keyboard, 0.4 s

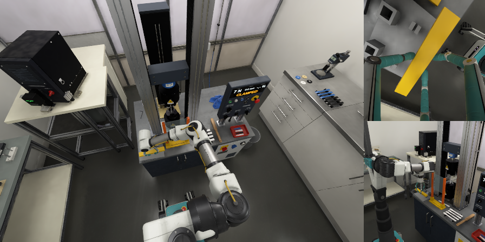R -247 1157 438, 0 100 0, 28 0 -96, 39, tips 0 -29 200, 20 14 199, -21 13 199. Base. Head -15 57. Camera 1244, 0 84 54, 100 0 0

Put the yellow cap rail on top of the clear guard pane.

> a2 r57 w3 x15 index 1 -1 0
